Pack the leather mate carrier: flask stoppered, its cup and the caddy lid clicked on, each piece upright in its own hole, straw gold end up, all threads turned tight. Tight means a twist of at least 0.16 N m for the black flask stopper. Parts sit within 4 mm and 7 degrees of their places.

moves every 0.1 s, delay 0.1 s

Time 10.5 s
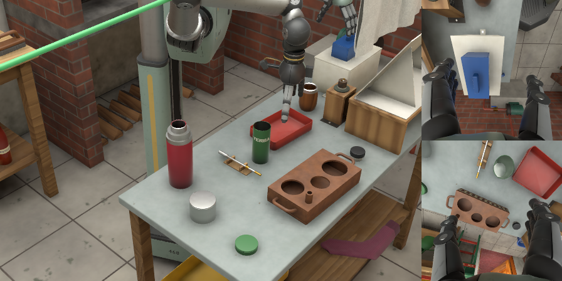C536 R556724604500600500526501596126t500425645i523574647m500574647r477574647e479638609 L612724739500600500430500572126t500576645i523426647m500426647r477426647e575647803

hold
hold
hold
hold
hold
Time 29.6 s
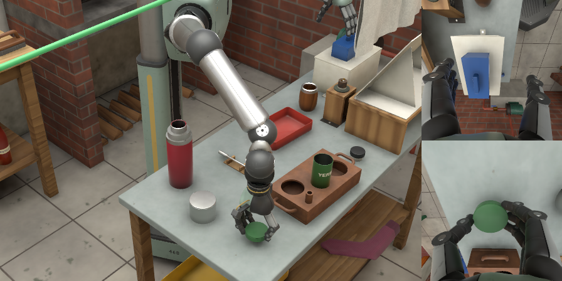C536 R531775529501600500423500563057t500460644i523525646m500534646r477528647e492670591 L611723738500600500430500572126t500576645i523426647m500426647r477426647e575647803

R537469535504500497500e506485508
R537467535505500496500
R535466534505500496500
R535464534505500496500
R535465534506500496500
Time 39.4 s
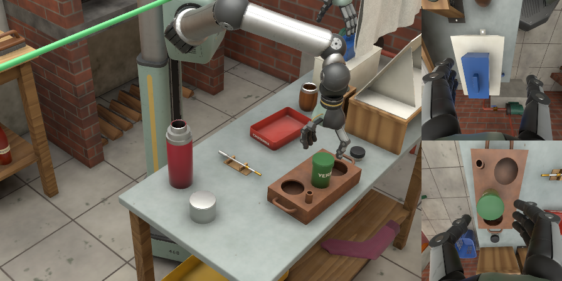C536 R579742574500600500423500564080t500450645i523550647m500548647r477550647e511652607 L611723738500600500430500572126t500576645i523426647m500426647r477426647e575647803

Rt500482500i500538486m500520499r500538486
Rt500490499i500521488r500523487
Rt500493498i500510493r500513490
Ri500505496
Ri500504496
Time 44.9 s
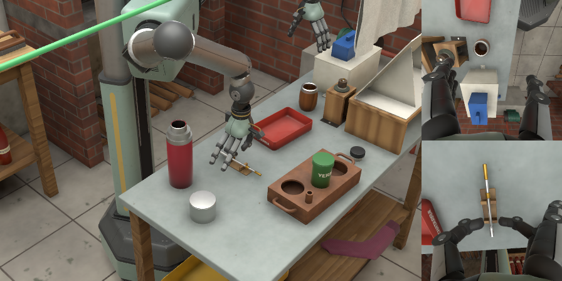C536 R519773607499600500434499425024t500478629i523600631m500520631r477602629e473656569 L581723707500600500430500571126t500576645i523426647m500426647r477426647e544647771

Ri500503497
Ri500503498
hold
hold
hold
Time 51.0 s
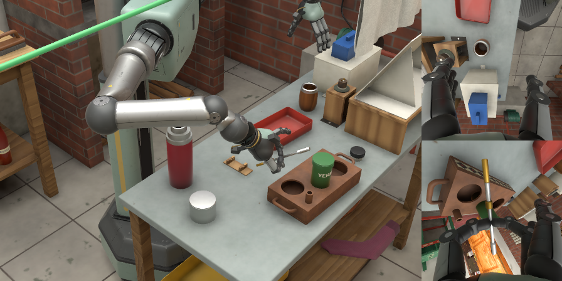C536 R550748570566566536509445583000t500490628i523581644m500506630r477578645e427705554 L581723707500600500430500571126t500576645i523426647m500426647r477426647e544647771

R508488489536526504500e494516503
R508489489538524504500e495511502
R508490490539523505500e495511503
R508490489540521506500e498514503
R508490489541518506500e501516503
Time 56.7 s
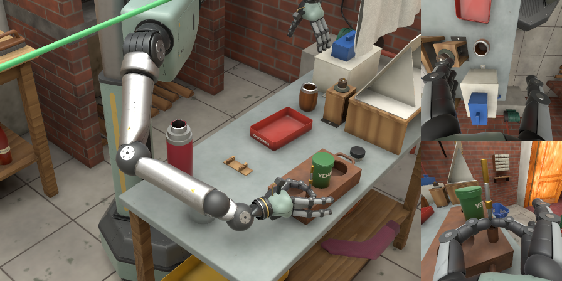C536 R568763552589499546546500411000t500489628i523578645m500506630r477578645e441746566 L581723707500600500430500571126t500576645i523426647m500426647r477426647e544647771

hold
Rt500499499m500501499
Rt500497499m500503499
Rt500492501i500508496m500509500r500508496
Rt500490501i500514492m500511501r500514492
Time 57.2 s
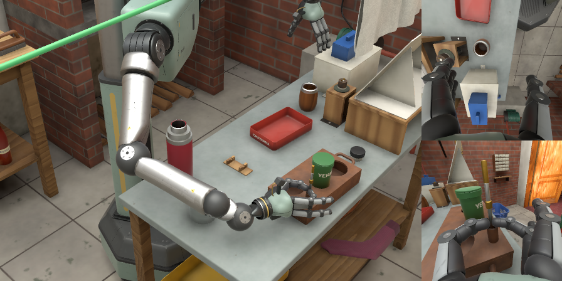C536 R568763552589499546546500411004t500487628i523578645m500509629r477578645e441746566 L581723707500600500430500571126t500576645i523426647m500426647r477426647e544647771

Rt500493501i500518488r500514492
Ri500515489r500513492
Ri500511492r500510493
Rr500509493
Ri500504497r500506495
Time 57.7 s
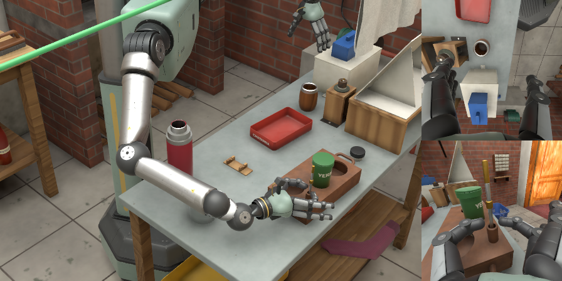C536 R568763552589499546546500411022t500479628i523600631m500519631r477597634e441746566 L581723707500600500430500571126t500576645i523426647m500426647r477426647e544647771

R498499500
R491499497
R484499494i500501499r500501499
R481499492
R482498492
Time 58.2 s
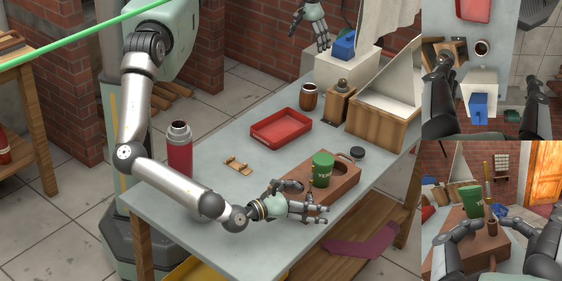C536 R564763549589499546546500411023t500479629i523602629m500519631r477602630e439745565 L581723707500600500430500571126t500576645i523426647m500426647r477426647e544647771

R489499496
R496499500
hold
hold
hold
Rt500494507i500496503m500506506r500496503
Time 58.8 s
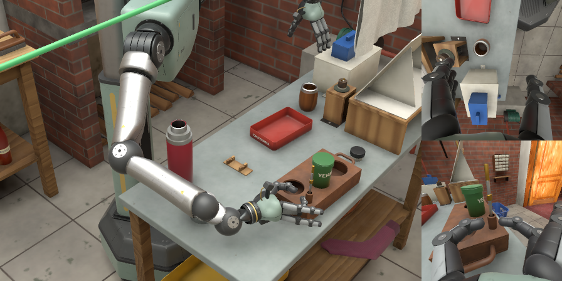C536 R560763548589499546546500411023t500479629i523603629m500519631r477602629e436744565 L581723707500600500430500571126t500576645i523426647m500426647r477426647e544647771

Rt500480516i500487510m500523516r500487510
Rt500459517i500478514m500542516r500478514
Rt500457511i500476514m500547509r500476514
Rt500464502
Rt500479498
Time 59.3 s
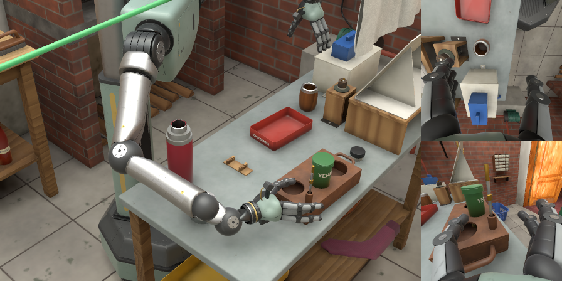C536 R560763548589499546546500411107t500440648i523580644m500564649r477580644e436744565 L581723707500600500430500571126t500576645i523426647m500426647r477426647e544647771

Rt500489498m500505499
hold
Rt500498499 L499501501500501500500t500498500i500502500m500502500r500502500
L500508499500504500500t500495500i500505500m500505500r500505500e500499496
L502517496500509500500t500492500i500508500m500508500r500508500e499497492
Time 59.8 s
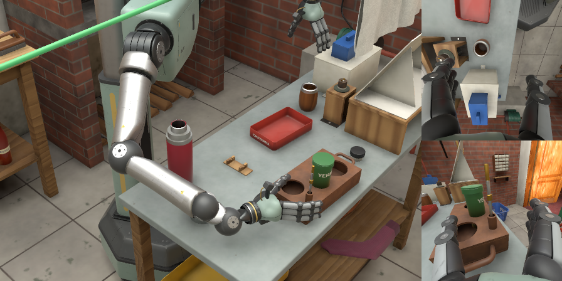C536 R560763548589499546546500411126t500425645i523575646m500574647r477575646e436744565 L581724706500600500431500572126t500574645i523427647m500427647r477427647e544647771

L503527492500521500500t500490500i500510500m500510500r500510500e500496487
L505535489500533499500t500490500i500511500m500511500r500511500e506503485
L506536488500539499500t500491500i500511500m500511500r500511500e511511485
L506535488499541500500t500493500i500504500m500504500r500504500e512514484
L506535488499541500500t500494500i500504500m500504500r500504500
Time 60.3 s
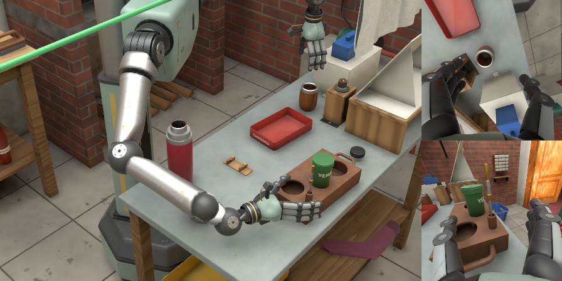C536 R560763547589499546546500411126t500424645i523575646m500574647r477575646e436744565 L584741701500600501477499597100t500561646i523443647m500443647r477443647e546648765

L505535488499537499500t500502500
L503528492500525499500t500491501i500508500m500508500r500508500e513519490
L501519497500513499500t500501499i500501500m500501500r500501500
L500510500499506499500t500498499
L499505501t500495500i500502500m500502500r500502500
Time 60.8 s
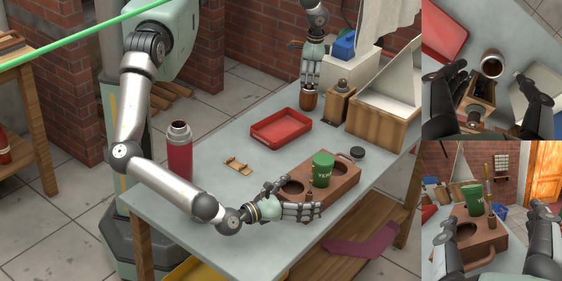C536 R561763548589499546546500411126t500424645i523575646m500574647r477575646e436744565 L586756696500600500526500597092t500557646i523447647m500447647r477447647e552657759

L499501500500501500500t500499500i500499500m500499500r500499500
Lt500499500
L500499501t500501499
hold
hold
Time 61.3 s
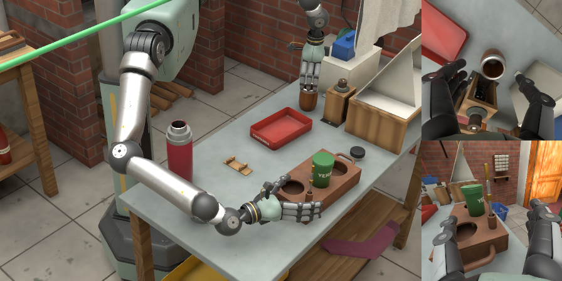C536 R560763547589499546546500411126t500424645i523575646m500574647r477575646e436744565 L586757696500600500527500596091t500555645i523446647m500446647r477446647e553657758

hold
hold
L499499502
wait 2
L499499501
hold
L499503501t500496501i500502500m500502500r500502500
L499511502t500494501i500504500m500504500r500504500
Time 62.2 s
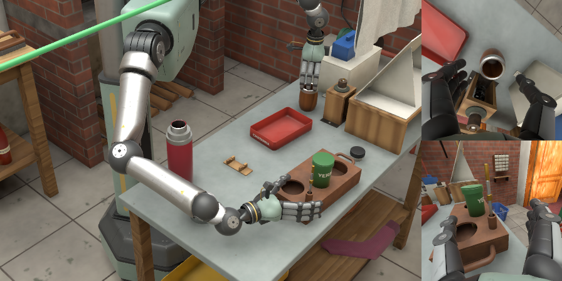C536 R560763548589499546546500411126t500424645i523575646m500574647r477575646e436744565 L586757696500600500527500596091t500555645i523446647m500446647r477446647e552657758

L498519502t500495500
L498526502i500504500m500504500r500504500
L499525502i500504500m500504500r500504500
L499520501t500499500i500504500m500504500r500504500
L499511501t500498500i500504500m500504500r500504500
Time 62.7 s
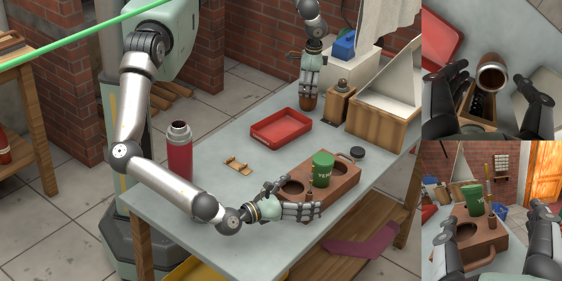C536 R561763548589499546546500411126t500424645i523575646m500574647r477575646e436744565 L586767696500600500527500596081t500550645i523451647m500451647r477451647e556663758

L499504501t500497500i500504500m500504500r500504500
Lt500497500i500504500m500504500r500504500
Lt500497500i500504500m500504500r500504500
Lt500497500i500505500m500505500r500505500
Lt500496500i500505500m500505500r500505500
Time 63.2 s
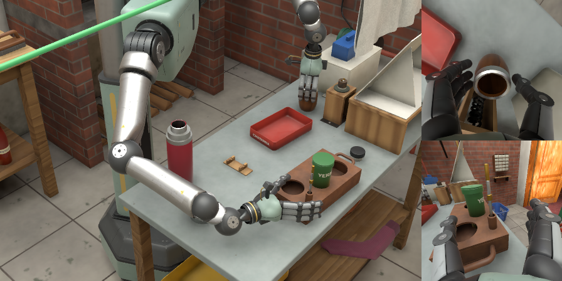C536 R560763548589499546546500411126t500424645i523575646m500574647r477575646e436744565 L586770696500600500527500596071t500547645i523458647m500458647r477458647e556665757

Li500505500m500505500r500505500
Lt500496500i500505500m500505500r500505500
Lt500495500i500505500m500505500r500505500
Lt500495500i500505500m500500499r500505500
Lt500500499i500505500m500499500r500505500
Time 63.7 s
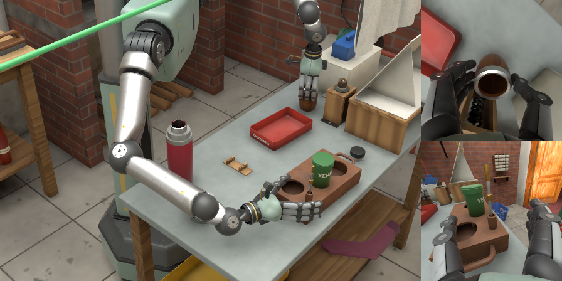C536 R560763548589499546546500411126t500424645i523575646m500574647r477575646e436744565 L586770696500600500527500596063t500543645i523464647m500462647r477464647e556665757

Lt500501500i500505500r500505500
Li500506500r500506500
Li500506500r500501500
Li500506500
Lt500495499i500502499m500502499r500503499
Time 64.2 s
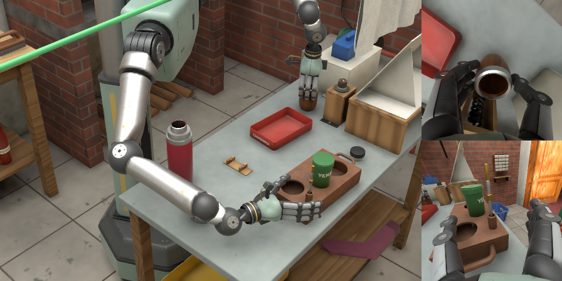C536 R560763548589499546546500411126t500424645i523575646m500574647r477575646e436744565 L586770696500600500527500596065t500544645i523471647m500461647r477469647e556665757

Lt500485498i500505498m500507499r500508498
Lt500477496i500509497m500511498r500511497
Lt500477496i500511497m500511499r500512497
Lt500477495i500513497m500512498r500513497
Lr500514497
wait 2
L500489501
L500477501
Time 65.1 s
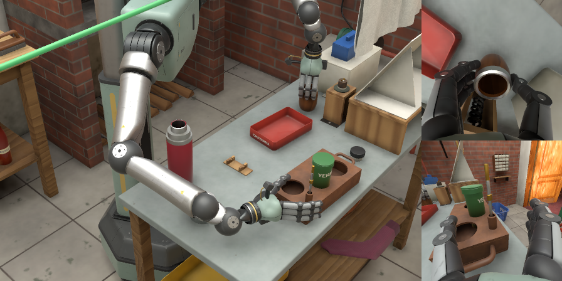C536 R560763548589499546546500411126t500424645i523575646m500574647r477575646e436744565 L586770696500600500527500596059t500541644i523472646m500464646r477470646e556665757

L499461501e489478503
L498448501e485472503
L499442502e483471502
L499445502500500500500e484474500
L500456501e487480498
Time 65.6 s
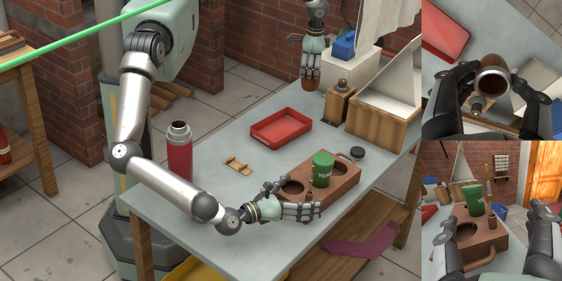C536 R560763548589498546546500411126t500424645i523575646m500574647r477575646e436744565 L586746696500600500527500596059t500541644i523472646m500464646r477470646e550653760

L500470501e491487496
L499486501e496494496
Le499499497
hold
hold
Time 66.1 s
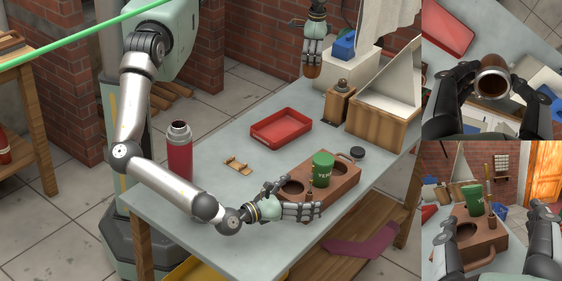C536 R561763548589499546546500411126t500424645i523575646m500574647r477575646e436744565 L586735696500600500527500596059t500541644i523472646m500464646r477470646e546647759

B500500499
B500499493
B500497483
B499495470
B499493458
B499491448
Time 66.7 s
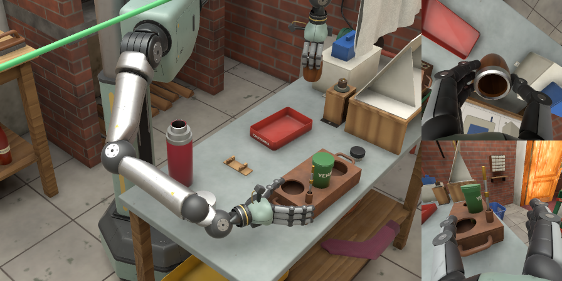C536 R552763541591499542542500409126t500424645i523575646m500574647r477575646e429744564 L585735688500600500531500595059t500541644i523472646m500464646r477470646e548647753

B499490440
B498489433
B498488428
B498488425
B498488423
